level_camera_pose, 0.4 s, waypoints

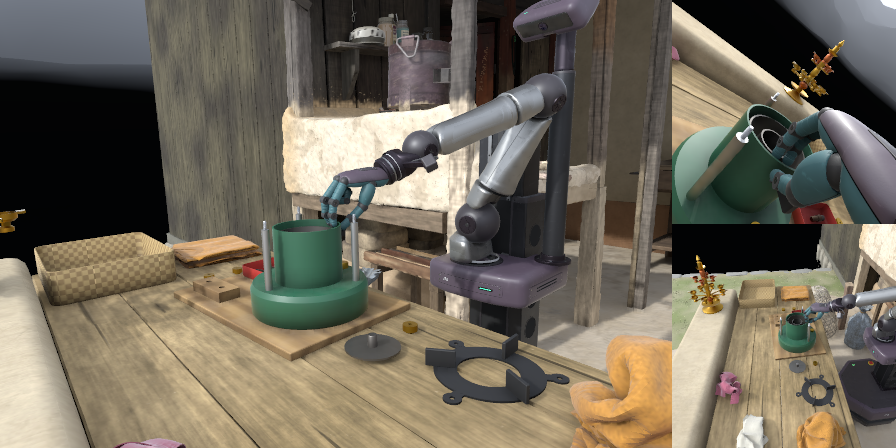R 0 169 894, -42 89 -15, -83 -45 -34, 11, tips 15 37 123, 24 62 125, 7 63 125, -10 43 57, -22 41 52. Base. Camera 347, -1 19 98, 100 4 0
R500542474458589485417455466011t500500500i500500500m500500500r500500500l500500500 B500500500

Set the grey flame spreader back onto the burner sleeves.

R503530466464592485418462458026t500489501i500505500m500505501r500498506l500499506
